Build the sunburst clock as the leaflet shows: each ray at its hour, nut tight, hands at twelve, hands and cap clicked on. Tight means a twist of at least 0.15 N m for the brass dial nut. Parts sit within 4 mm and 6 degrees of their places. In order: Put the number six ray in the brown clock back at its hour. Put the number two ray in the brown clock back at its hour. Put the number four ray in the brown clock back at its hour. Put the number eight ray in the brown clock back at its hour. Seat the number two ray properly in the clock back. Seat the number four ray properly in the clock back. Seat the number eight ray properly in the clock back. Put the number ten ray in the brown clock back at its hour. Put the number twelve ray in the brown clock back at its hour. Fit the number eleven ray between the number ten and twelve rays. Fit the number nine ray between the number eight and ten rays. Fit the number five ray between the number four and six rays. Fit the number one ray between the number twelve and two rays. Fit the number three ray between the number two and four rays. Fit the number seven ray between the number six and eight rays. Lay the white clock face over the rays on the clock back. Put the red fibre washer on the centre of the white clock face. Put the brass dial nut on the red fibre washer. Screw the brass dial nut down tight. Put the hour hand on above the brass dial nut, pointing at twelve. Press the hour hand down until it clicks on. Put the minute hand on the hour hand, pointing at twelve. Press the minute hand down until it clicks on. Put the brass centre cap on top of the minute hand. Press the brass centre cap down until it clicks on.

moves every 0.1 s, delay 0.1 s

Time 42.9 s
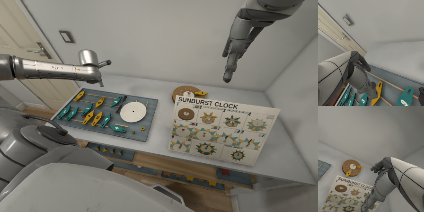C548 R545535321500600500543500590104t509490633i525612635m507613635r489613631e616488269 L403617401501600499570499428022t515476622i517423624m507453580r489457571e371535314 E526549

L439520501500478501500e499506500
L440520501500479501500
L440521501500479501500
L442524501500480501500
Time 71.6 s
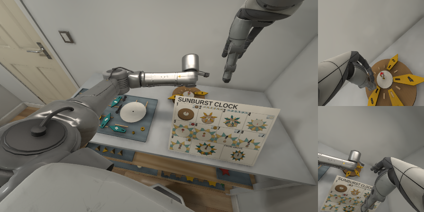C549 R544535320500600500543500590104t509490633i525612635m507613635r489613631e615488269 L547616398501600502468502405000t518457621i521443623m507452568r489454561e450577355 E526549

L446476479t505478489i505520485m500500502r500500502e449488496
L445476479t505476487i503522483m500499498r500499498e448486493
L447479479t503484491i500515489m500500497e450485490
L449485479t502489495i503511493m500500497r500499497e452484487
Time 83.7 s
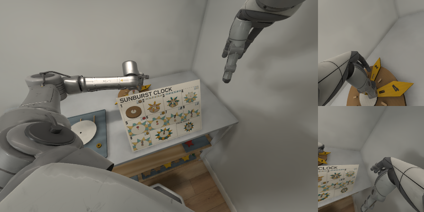C549 R544536320500600500543500590104t509490633i525612635m507613635r489613631e616488269 L470633411499600500487500401020t516474622i517424624m506453580r489457571e394571336 E526549

L503515476500512499500
L501515487
L501510495
L501504498
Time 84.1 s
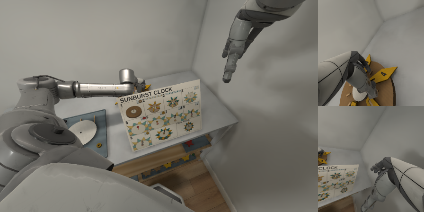C548 R544535320500600500543500590104t509490633i525612635m507613635r489613631e616488270 L471639403500600500473500404020t516474622i517424624m506453580r489457571e389572332 E526549

L500500498e501497502
Le501497502
hold
hold
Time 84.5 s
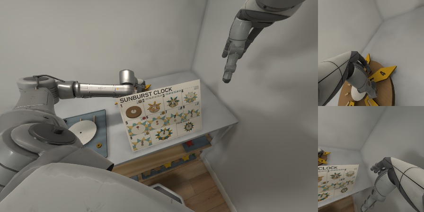C549 R544535320500600500544500590104t509490633i525612635m507613635r489613631e616488269 L471640403500600500473500404020t516474622i517424624m506453580r489457571e389571332 E526549

L500502499
L500507499500501500500
L500509499
L500509499
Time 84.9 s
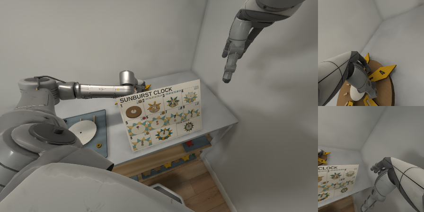C549 R544535320500600500543500590104t509490633i525612635m507613635r489613631e616488269 L470642403500600500472500404020t516474622i517424624m506453580r489457571e389572332 E526549

hold
L501501498
hold
hold
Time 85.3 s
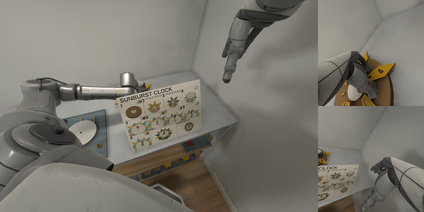C549 R544535320500600500543500590104t509490633i525612635m507613635r489613631e616488269 L471644403500600500472500404020t516474622i517424624m506453580r489457571e389574332 E526549

Lt500498500i500502500
Lt501495500i501505500
Lt501495500
Lt501495500i501505500
Lt501495500i500505500
Lt500498499i500501499
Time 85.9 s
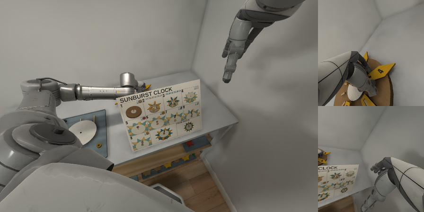C549 R544535320500600500543500590104t509490633i525612635m507613635r489613631e616488269 L471644403500600500472500404013t516469622i518428624m506453580r489457571e389574332 E526549

L500499499t500496498i500504498m500500498r500500498
Lt500495498i501505498m500500496r500500497
Lt500495499r500500497
L502499499500501500500t500495499m500500497r500500497
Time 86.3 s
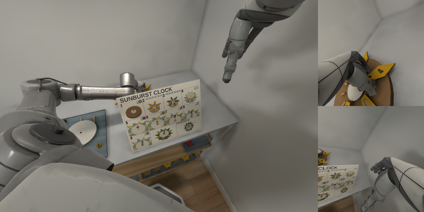C549 R544535320500600500543500590104t509490633i525612635m507613635r489613631e616488269 L470644403500600500472500404011t517468622i518429623m507453578r489457569e389574332 E526549

L503498500501502500500t500495499m500500497r500500497
L504498500501503500500t500495499m500500497r500500497
L504499500500503500500t500495499i500504499m500500497r500499497
L502501500t500495499m500500497r500499497
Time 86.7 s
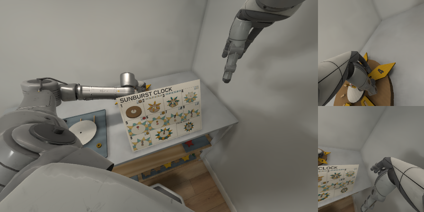C548 R544535320500600500543500590104t509490633i525612635m507613635r489613631e616488270 L471644403500600500469500405010t517468622i518430623m507453574r489457566e390574332 E526549

L501502499500501500500t500495499
L500503498t500495498m500499498r500499498
L500504499
hold
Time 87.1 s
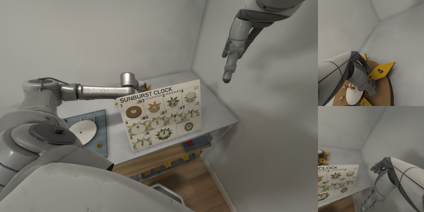C548 R544535320500600500543500590104t509490633i525612635m507613635r489613631e616488270 L472645404500600500467500405010t517468622i518431623m507453571r489455562e390574332 E526549

hold
Lt500496499i500503499
Lt500499500i500501500
Lt500501500i500499500
hold
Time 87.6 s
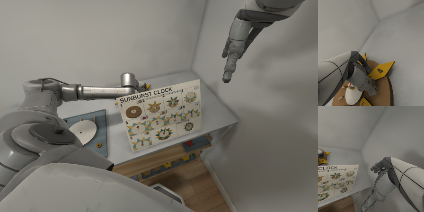C548 R544536320500600500543500590104t509490633i525612635m507613635r489613631e616488270 L472645404500600500468500405011t517468622i518431623m507452570r489455562e390575332 E526549

L500500498t500501500i500499500
Lt500502500i500499500
Lt499504500i499497500
Lt499505500i499495499
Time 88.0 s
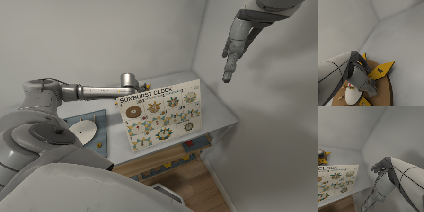C549 R544536320500600500543500590104t509490633i525612635m507613635r489613631e616488269 L472646403500600500468500405013t516470622i518429624m507452570r489455562e390575332 E526549

Lt500503500i500496500m500500501r500500501
Li500498500m500501505r500501505
Lm500501507r500501506
L501497499m500500506r500501506
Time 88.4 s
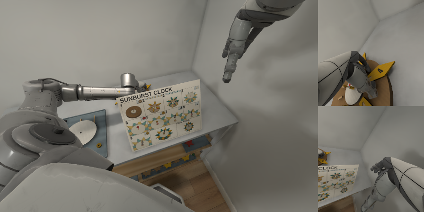C549 R544535320500600500543500590104t509490633i525612635m507613635r489613631e616488269 L472646403500600500467500405019t516474622i517424623m507452572r489455563e390575332 E526549

L500494499m500500505r500501505
L500486499
L500478498500502500500m500500502
L496467497500508500500
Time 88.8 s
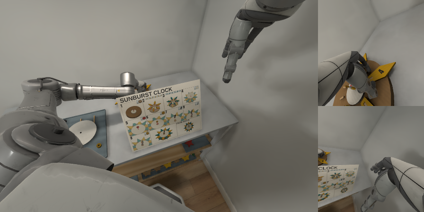C549 R544535320500600500543500590104t509490633i525612635m507613635r489613631e616488269 L472643403500600500468500405019t516474622i517424623m507453579r489457571e390573332 E526549

L492459497500515500500
L488464497500522500500
L486475496500527500500
L485484496499529500500
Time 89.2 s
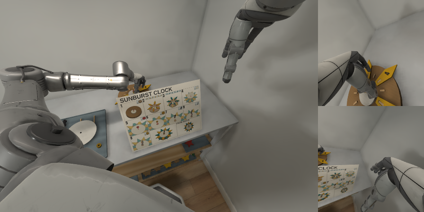C548 R544535320500600500543500590104t509490633i525612635m507613635r489613631e616488269 L469629403500600500448500414019t516474622i517424623m507453580r489457571e384559331 E526549

L485488497499529500500
L486491498500529500500
L486493497500529500500
L487494496499529500500
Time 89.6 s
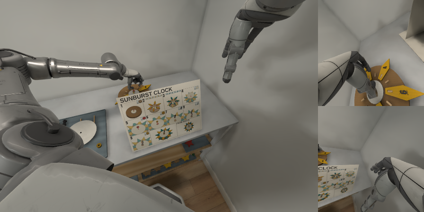C548 R545536320500600500543500590104t509490633i525612635m507613635r489613631e616488269 L462624402499600501417500444019t516474622i517424623m507453580r489457571e382545329 E526549

L488496496499529499500
L489498496499530499500
L488500496499530500500
L488502496499529500500
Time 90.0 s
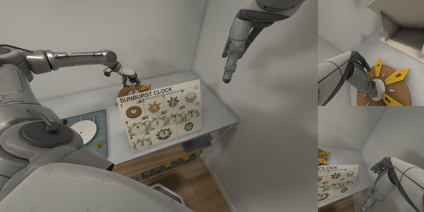C548 R545535320500600500543500590104t509490633i525612635m507613635r489613631e616488269 L456623401500600501401500485019t516474622i517424623m507453580r489457571e383546331 E526549

L487504496499529500500
L487505496499529501500
L487507496499529501500e521514518
L486511496499529501500
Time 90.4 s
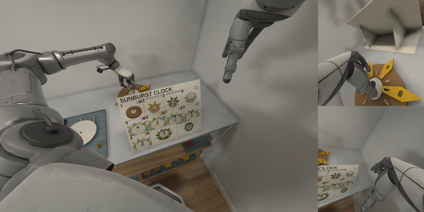C549 R545535320500600500543500590104t509490633i525612635m507613635r489613631e616488269 L450625399501600501404500528019t516474622i517424623m507453580r489457571e388552335 E526549

L486514496500529501500
L486520496500528501500
L488524496499524501500
L493523497499516501500
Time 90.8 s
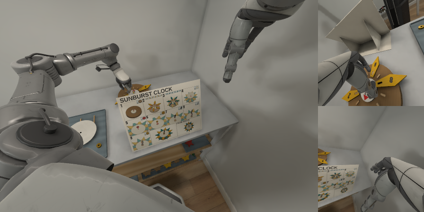C549 R545535320500600500544500590104t509490633i525612635m507613635r489613631e616488269 L444631398501600501425500566019t516474622i517424623m507453580r489457571e395558340 E526549

L497519498500508501500
L499511498
hold
hold
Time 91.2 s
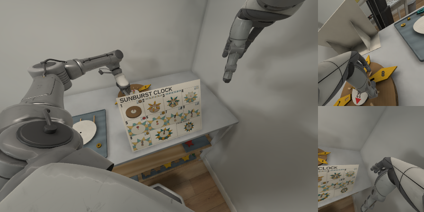C549 R544535320500600500543500590104t509490633i525612635m507613635r489613631e616488269 L442639398501600500436501577019t516474622i517424623m507453580r489457571e399563342 E526549

hold
L500503498
L500507499
L500510499
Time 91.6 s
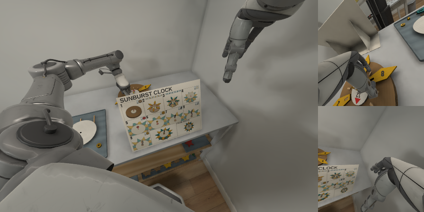C549 R544535320500600500543500590104t509490633i525612635m507613635r489613631e616488269 L442640398500600500436500576019t516474622i517424623m507453580r489457571e399563343 E526549

L500510498
L500506498501500501500
hold
hold
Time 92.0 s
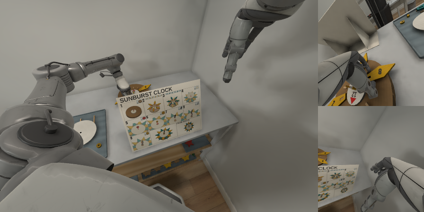C549 R544535320500600500543500590104t509490633i525612635m507613635r489613631e616488269 L441644398500600500435500576019t516474622i517424623m507453580r489457571e400566343 E526549

L501498498t500499500i500501500
Lt500496501i500504501
hold
Lt501496500i501505500
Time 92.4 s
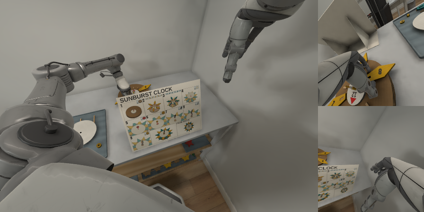C549 R544535320500600500543500590104t509490633i525612635m507613635r489613631e616488269 L442644398499600500436499576017t516472622i517426624m507453580r489457571e400566343 E526549

Lt501495500i501506500
Lt500499500i500501500
Lt500497499i500503498m500500499r500500499
Lt500495498i500505497m500500496r500500497
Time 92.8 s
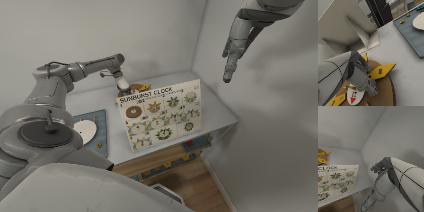C549 R544535320500600500543500590104t509490633i525612635m507613635r489613631e616488269 L442644398499600500435499576013t516469623i518429625m507453580r489457571e400566343 E526549

hold
L499498498t501494499i501505499m500500497r500500497
L498498497500499500500t500495499m500500497r500500497
L498499497t500495499m500500497r500500497
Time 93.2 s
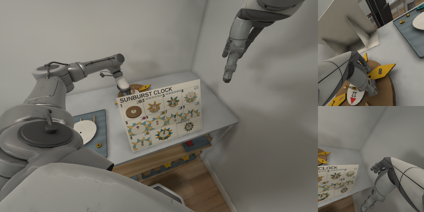C549 R544535320500600500543500590104t509490633i525612635m507613635r489613631e616488269 L441644398499600500435499576012t517469622i518429623m507453576r489457568e400566342 E526549

L498499497500499500500t500495499m500500497r500499497
L499500498t500495499m500500497r500499497
L500501498
L500502498m500499498r500499498
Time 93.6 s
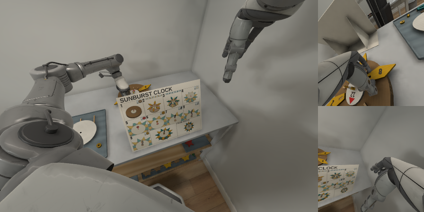C549 R544535320500600500543500590104t509490633i525612635m507613635r489613631e616488269 L440644397500600500434500575012t517469622i518429624m507453572r489456564e399566342 E526549

L500502498
hold
hold
hold
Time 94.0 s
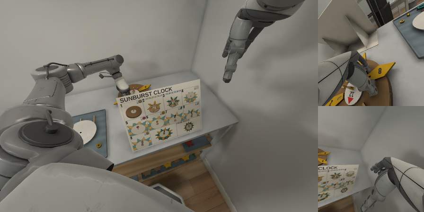C549 R544535320500600500543500590104t509490633i525612635m507613635r489613631e616488269 L440645397500600500434500575012t516469622i518429624m507452570r489455562e399566342 E526549

Lt500497499i500503499
Lt500499500i500500501
Lt500501500i500499500
hold
Lt500501500i500499499
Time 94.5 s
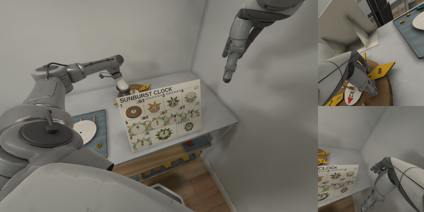C549 R544535320500600500543500590104t509490633i525612635m507613635r489613631e616488269 L440645397499600500434500575014t516470622i518428624m507452570r489455562e399566342 E526549

Lt500501500i500499500
Lt500503500i500497500
hold
Lm500501503r500501503
